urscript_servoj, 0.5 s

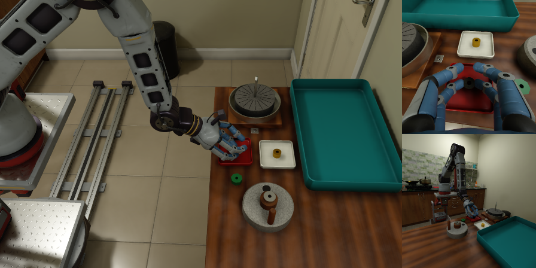R joints -7 49 124 0 -44 90, 883 74 853, 77 9 -63, 12 -99 0, 17, tips 19 -17 147, 18 16 147, -18 17 147, -18 -17 147. Torso joints 450. Camera 855 -561 1624, -8 66 -75, 100 7 -5
servoj([-0.1173, 0.8496, 2.1712, -0.0046, -0.7686, 1.5659])
rq_move(222)
set_thumb([0.019, -0.017, 0.147])
set_index([0.018, 0.016, 0.147])
set_middle([-0.018, 0.017, 0.147])
set_ring([-0.018, -0.017, 0.147])
set_torso([0.450])

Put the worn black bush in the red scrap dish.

rq_move(181)
set_thumb([0.019, -0.026, 0.147])
set_index([0.018, 0.026, 0.147])
set_middle([-0.018, 0.025, 0.145])
set_ring([-0.018, -0.024, 0.145])
